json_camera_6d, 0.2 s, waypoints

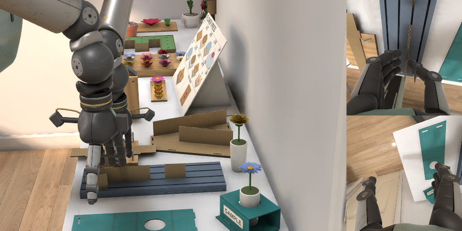R -139 119 1137, 3 92 39, 15 -39 91, 126, tips 0 -75 145, 23 74 147, 0 74 147, -23 74 147. L -140 105 1509, 2 85 52, 5 52 -85, 13, tips 0 16 145, 23 -14 147, 0 -15 147, -23 -14 147. Camera 771, -3 -92 -39
{"right": {"position": [-0.139, 0.119, 1.137], "rotation": [-0.989, -0.031, 0.147, 0.147, -0.389, 0.909], "gripper": 0.126, "thumb": [0.000, -0.075, 0.145], "index": [0.023, 0.074, 0.147], "middle": [0.000, 0.074, 0.147], "ring": [-0.023, 0.074, 0.147]}, "left": {"position": [-0.140, 0.105, 1.509], "rotation": [0.999, -0.043, 0.030, 0.048, 0.518, -0.854], "gripper": 0.013, "thumb": [0.000, 0.016, 0.145], "index": [0.023, -0.014, 0.147], "middle": [0.000, -0.015, 0.147], "ring": [-0.023, -0.014, 0.147]}}

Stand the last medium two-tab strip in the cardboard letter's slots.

{"right": {"position": [-0.139, 0.119, 1.137], "rotation": [-0.988, -0.032, 0.148, 0.149, -0.389, 0.909], "gripper": 0.126, "thumb": [0.000, -0.075, 0.145], "index": [0.023, 0.074, 0.147], "middle": [0.000, 0.074, 0.147], "ring": [-0.023, 0.074, 0.147]}, "left": {"position": [-0.143, 0.108, 1.507], "rotation": [0.998, -0.046, 0.038, 0.057, 0.519, -0.853], "gripper": 0.014, "thumb": [0.000, 0.016, 0.145], "index": [0.023, -0.015, 0.147], "middle": [0.000, -0.015, 0.147], "ring": [-0.023, -0.014, 0.147]}}
